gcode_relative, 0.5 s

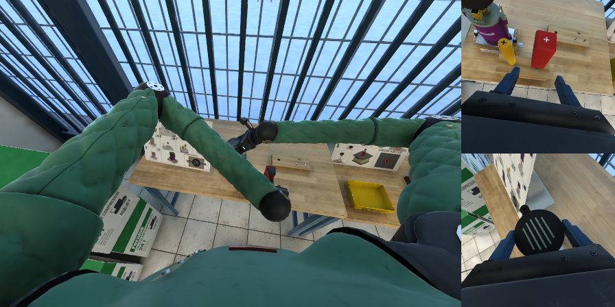R 632 -108 214, 41 53 -74, 80 -61 0, 92. L 397 -213 206, 62 -25 -74, -38 -93 0, 72. Base. Head -8 52. Camera 138 -17 799, 60 -8 -79, -14 -99 0

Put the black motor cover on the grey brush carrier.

T1 G91 G1 X0.5 Y1.0 Z-12.5 A0.3 B0.0 C0.0 S82.2
T2 G91 G1 X-0.2 Y0.0 Z0.1
